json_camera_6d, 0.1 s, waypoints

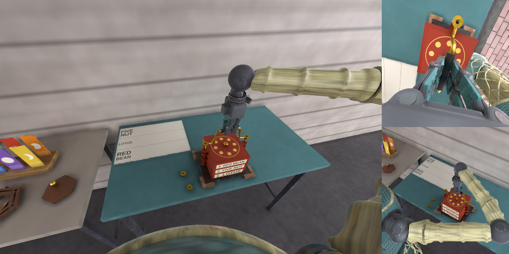R 170 9 641, 0 75 66, 23 64 -73, 16. Base. Head -10 41. Camera 694, 0 -75 -66
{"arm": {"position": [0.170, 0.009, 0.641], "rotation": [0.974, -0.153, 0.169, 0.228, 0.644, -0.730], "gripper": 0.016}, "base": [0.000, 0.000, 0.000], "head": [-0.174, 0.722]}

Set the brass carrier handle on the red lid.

{"arm": {"position": [0.172, 0.015, 0.647], "rotation": [0.976, -0.151, 0.160, 0.220, 0.647, -0.730], "gripper": 0.000}, "base": [0.000, 0.000, -0.001], "head": [-0.171, 0.722]}
